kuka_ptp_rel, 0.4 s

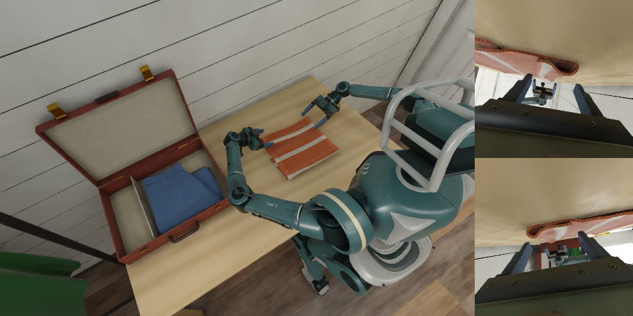R joints 72 42 -89 67 143 -60 87, 551 -137 38, 1 85 -53, -100 -2 -4, 91. L joints 64 34 -71 60 129 -67 94, 573 111 46, 0 -85 -52, 100 -2 3, 82. Torso joints 332. Base. Camera -37 514 1006, 51 -20 -84, -49 -87 -9

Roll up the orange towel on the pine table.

R: PTP_REL {A1 -3.14, A2 -1.67, A3 2.74, A4 -1.67, A5 -1.08, A6 0.16, A7 0.41}
L: PTP_REL {A1 -1.43, A2 -1.51, A3 -0.10, A4 -1.67, A5 0.36, A6 1.12, A7 -0.26}
SET_torso({t1 -0.9})
